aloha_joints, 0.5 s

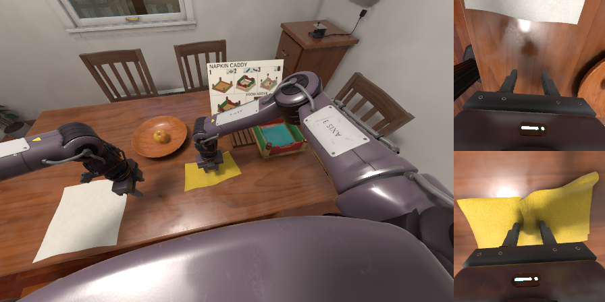R joints 88 5 -123 79 -57 4 -17, 468 -10 14, 0 0 -100, 5 -100 0, 42. L joints 106 60 -125 117 -67 -3 54, 400 271 109, 0 0 -100, 100 0 0, 51. Torso joints 722. Base. Head -12 56. Camera 125 -13 671, 54 -12 -83, -21 -98 0
[1.844, 1.045, -2.186, 2.042, -1.168, -0.049, 0.946, 0.46, 1.539, 0.089, -2.147, 1.379, -0.990, 0.070, -0.295, 0.38, 0.722, 0.000, 0.000, 0.000, -0.208, 0.976]

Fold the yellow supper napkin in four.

[1.844, 1.044, -2.186, 2.041, -1.169, -0.049, 0.946, 0.46, 1.535, 0.086, -2.149, 1.375, -0.990, 0.070, -0.296, 0.29, 0.722, 0.000, 0.000, 0.000, -0.209, 0.976]
